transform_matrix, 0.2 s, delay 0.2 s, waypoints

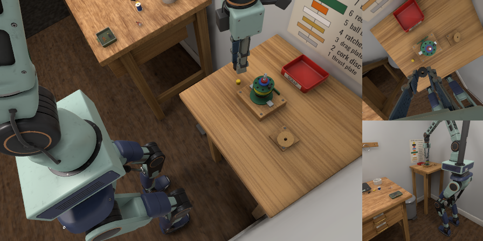R 507 -27 991, -1 0 -100, -31 -95 1, 28. Base. Camera 243 -357 1479, 8 48 -87, 85 -50 -19
matrix: 0.950 -0.313 -0.006 0.507 -0.313 -0.950 -0.004 -0.027 -0.004 0.005 -1.000 0.991; gripper: 0.028
base: 0.000 0.000 0.000

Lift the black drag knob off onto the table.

matrix: 0.818 -0.575 0.000 0.495 -0.575 -0.818 -0.002 -0.009 0.001 0.001 -1.000 0.961; gripper: 0.017
